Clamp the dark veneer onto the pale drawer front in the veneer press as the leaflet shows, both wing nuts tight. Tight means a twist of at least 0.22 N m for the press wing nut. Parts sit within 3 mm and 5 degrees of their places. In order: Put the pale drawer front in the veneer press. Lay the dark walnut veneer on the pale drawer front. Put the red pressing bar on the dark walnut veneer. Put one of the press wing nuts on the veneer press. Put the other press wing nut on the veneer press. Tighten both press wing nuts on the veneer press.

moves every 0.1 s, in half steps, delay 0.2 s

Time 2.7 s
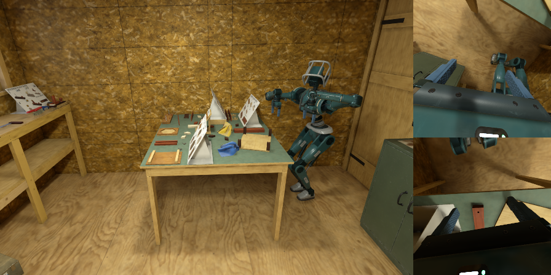C523 R662664780500600500519500402110e663635851 L704652697499600500481500598110e774607670

B496523510
B497520509
B498517507
B498514506
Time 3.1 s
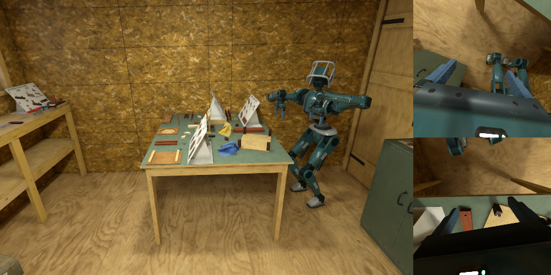C523 R667664765500600500523500403110e665635836 L712652683499600500477500597110e783607659

B498510505
B499506503
hold
B501502502
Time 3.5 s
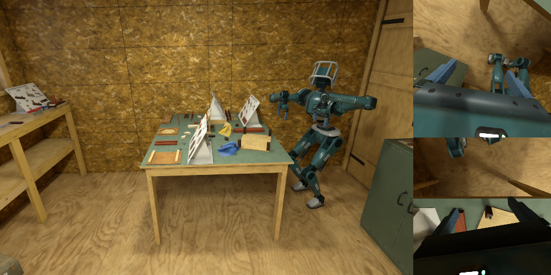C523 R670664757500600500525500403110e667635828 L717652676499600500475500597110e788607653

B503505505
B506510509
B509515513
B512519517
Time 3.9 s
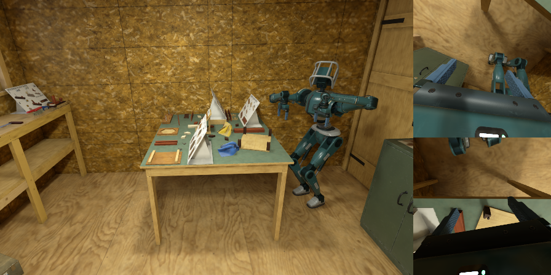C523 R670664755500600499526499403110e666635826 L718652675499600500475500597110e789607652

B515523521
B517527524
B518530527
B520532529
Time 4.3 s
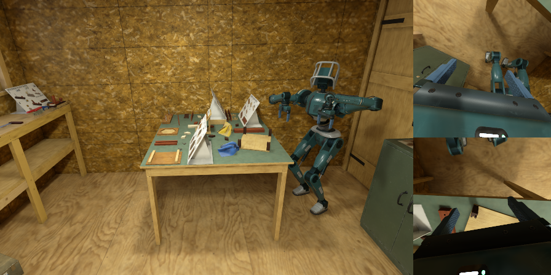C523 R669664741500600499530499405110e661635811 L720652663499600500470500595110e793607644

B521534531
B522536533
B523536534
B523537534
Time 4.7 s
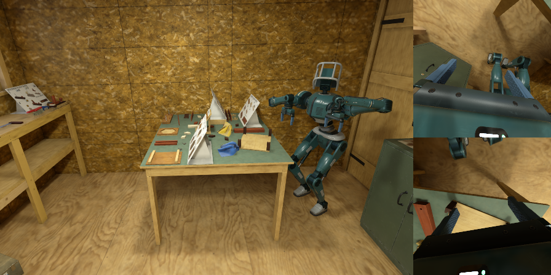C523 R668664716500600499539499408110e654635785 L726652643499600500461500592110e800607631

B523537533
B522536532
B521534532
B520532530
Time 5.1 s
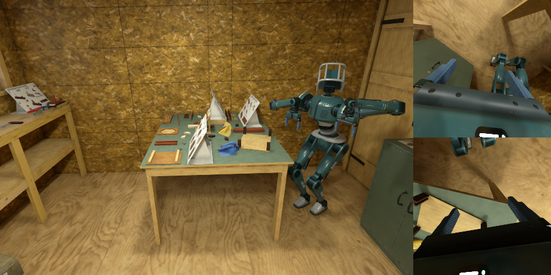C523 R670664687500600500548499413110e649635754 L736652620499600500452500588110e811607616

B519530527
B517527525
B514523522
B512519518
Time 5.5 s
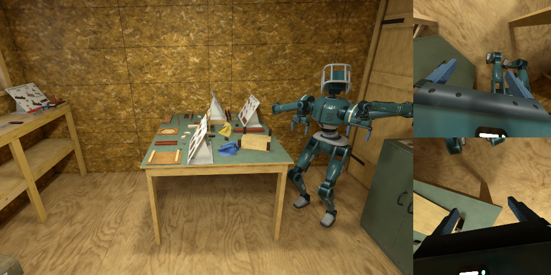C523 R674664661500600500556500417110e647635727 L746652601499600500444500583110e821607604

B510515514
B507511510
B504507506
hold
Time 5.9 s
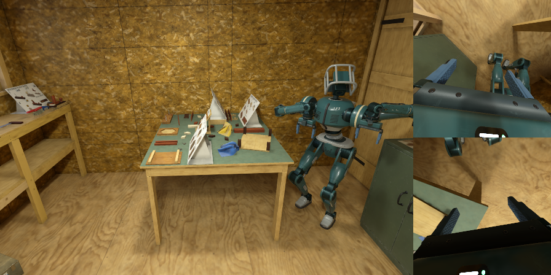C523 R678664646500600500561500421110e647635709 L754652590499600500439500579110e828607597

hold
hold
hold
hold
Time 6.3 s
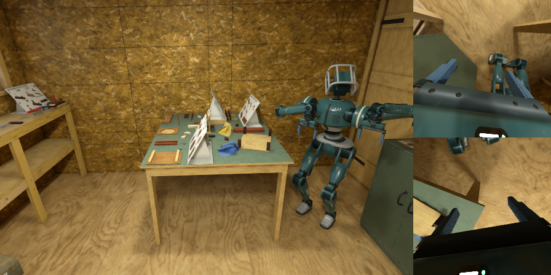C523 R679664643500600500562499422110e648635706 L755652588499600500438500579110e829607596

R491502521500502500500e489494522
R480504544500506500495e475478551
R466506569500510500500e465466584
R459508589500512500492e464456609
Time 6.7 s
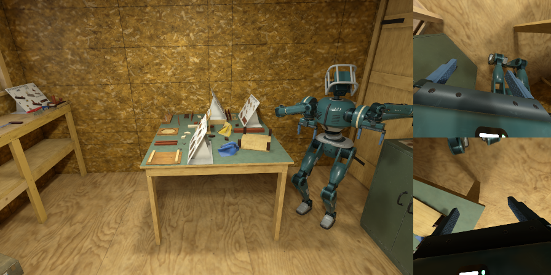C523 R679664644501600500562499421110e647634708 L755652588499600500438500579110e829607596

R453510601500512500500e472456623
R452512606500514500497e482480625
R451510609502514499500
R450512607502514499497
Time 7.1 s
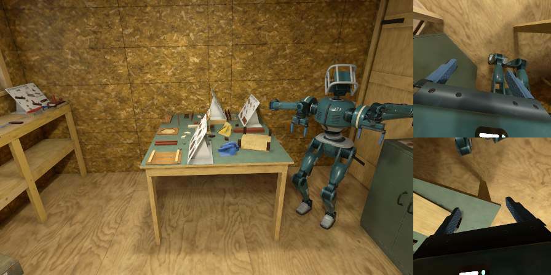C523 R670666663500600499555499416101e640625731 L755652588499600500438500579110e829607596

R450512607502514499500
R451512609502514499496
R453510608501514502500
R453512608503514501497
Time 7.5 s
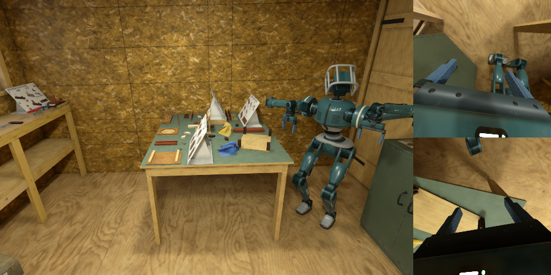C523 R659669687501600499545499411095e639628759 L755652588499600500438500579110e829607596

R451512609502514499500
R451512609500514500497
R452512611503514501500
R453512608503514501496
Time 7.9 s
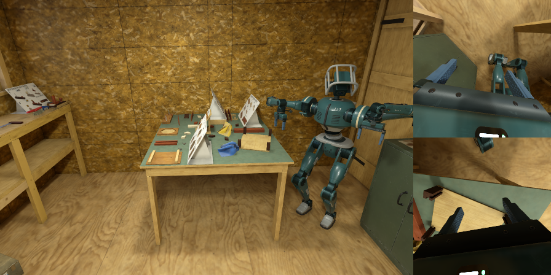C523 R649672711501600499535499406088e650632785 L755652588499600500438500579110e829607596

R452512606503514501500
R451512609503514501497
R453512608500514500500
R451512609500514500496e558508537 Le500498500
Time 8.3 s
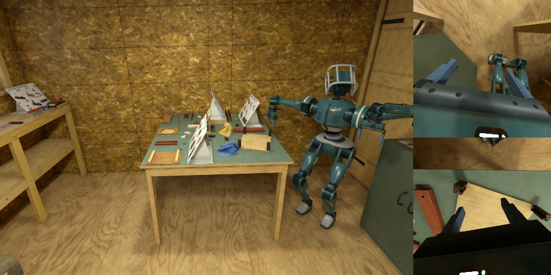C523 R639674732500600499526499403081e666634804 L755652588499600500438500579110e829607596

R453512608503514501500
R454512607503514501497
R453512608500514500500
R454512605500514500500
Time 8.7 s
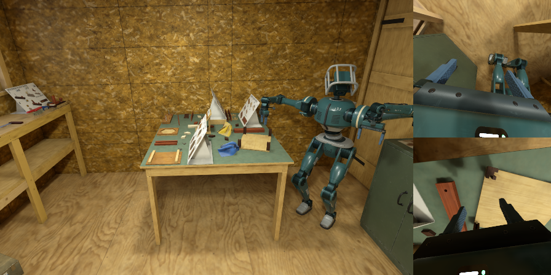C523 R627677760500600500514500401074e679635812 L755652588499600500438500579110e829607596

R460520591503512501500e510502506
R469528570503510501500e504504503
R481536541501506502500e501502502
R492538515501502502497e501498502
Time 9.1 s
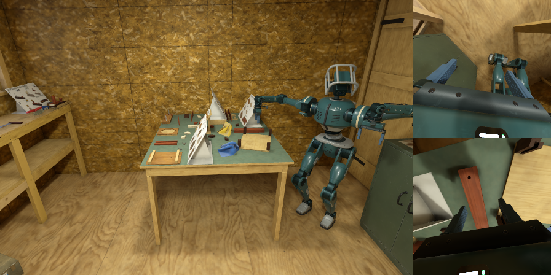C523 R617681782500600500504500400071e684634815 L755652588499600500438500579110e829607596

R497522504
hold
R499500498
hold
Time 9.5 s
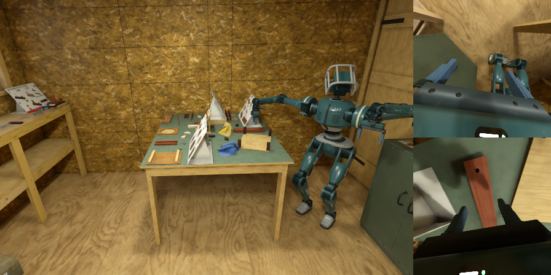C523 R614687788500600500501500400068e684634815 L755652588499600500438500579110e829607596

hold
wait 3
R501522497
R501542497500500500497
R499552498
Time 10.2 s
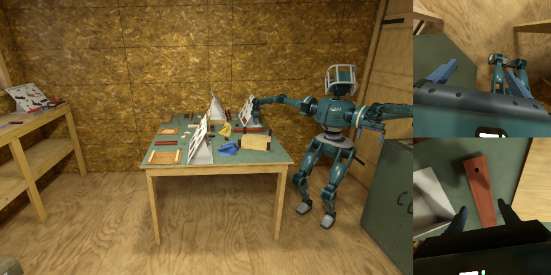C523 R614688788500600500501500400068e684634815 L755652588499600500438500579110e829607596

R499554498
R501550497
R502544499e496506500
R500538500
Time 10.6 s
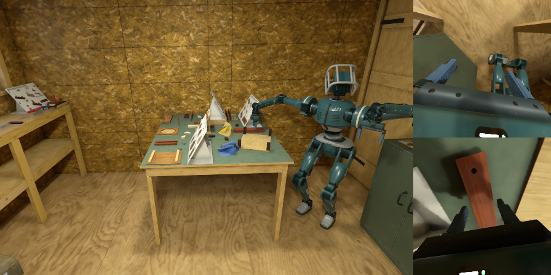C523 R614699787500600500501500400065e683634815 L755652588499600500438500579110e829607596

R498532501
R500518500
hold
R500500500
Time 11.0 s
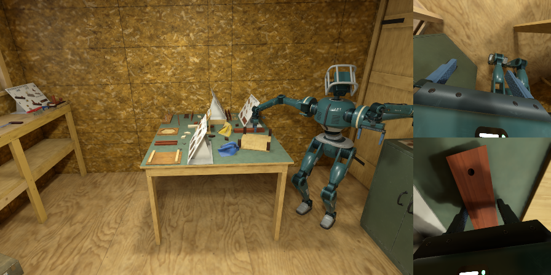C523 R614707787500600500501500400065e682635814 L755652588499600500438500579110e829607596

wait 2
R500500500500500500460
R500500500500500500460
R500500500500500500460
R500500500500500500460
R500500500500500500490
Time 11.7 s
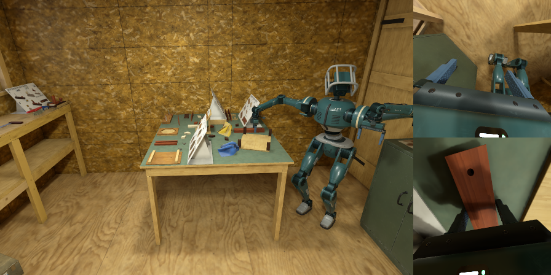C523 R614708787500600500501500400056e682635814 L755652588499600500438500579110e829607596

R500500500500500500490
R502488499500500500490
R504468500
R508440498
R512412498
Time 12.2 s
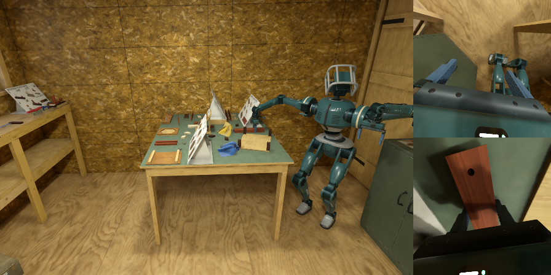C523 R615707787500600500501500400055e682635814 L755652588499600500438500579110e829607596

R515396494500502500500e519502510
R516392487500506500500e509508504
R516406462498514501500
R516432426498526501500
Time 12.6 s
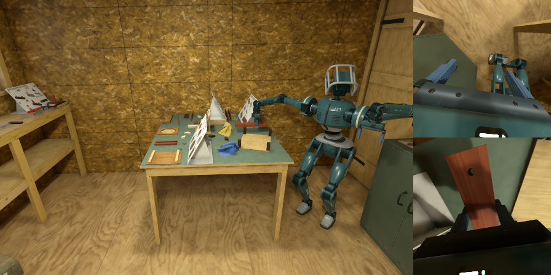C523 R617689787500600500500500400055e686634816 L755652588499600500438500579110e829607596

R513462400501536502500
R511486388501540502500
R510496384498540501500
R510498384498542501500
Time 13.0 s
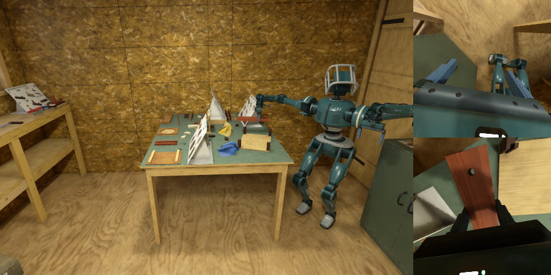C523 R621674772500600500481500402055e681634814 L755652588499600500438500579110e829607596

R510498384498542501500
R511498384499542503500
R510498384499542503500
R510498384498542501500
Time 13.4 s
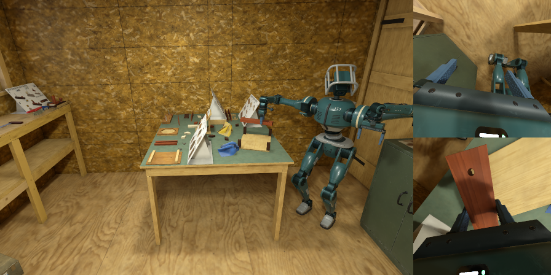C523 R623674747501600500451500413055e668633805 L755652588499600500438500579110e829607596

R511498384500542500500e435496423 Le500502500
R511498386501542502500e440492416
R511496386499542503500e447494411
R512498385499542503500e453498405
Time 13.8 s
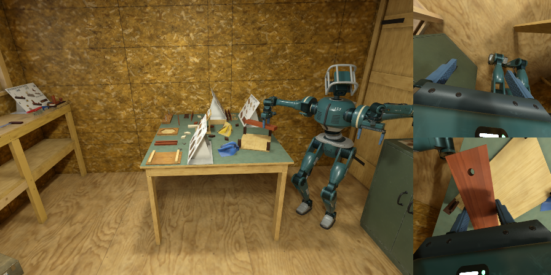C523 R626674721501600500425501434055e653633790 L755652588499600499438500579110e829607596

R511500386501542502500e460494401
R511500388500540500500
R512498390498540501500
R511498400499538503500
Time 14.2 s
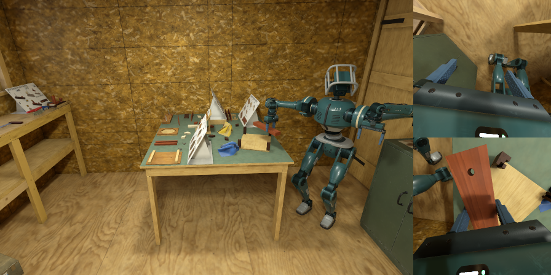C523 R628674696500600500408500462055e642632768 L755652588499600499438500579110e829607596

R508498417501530502500
R505498441500522500500
R503496467498514501500
R502498487
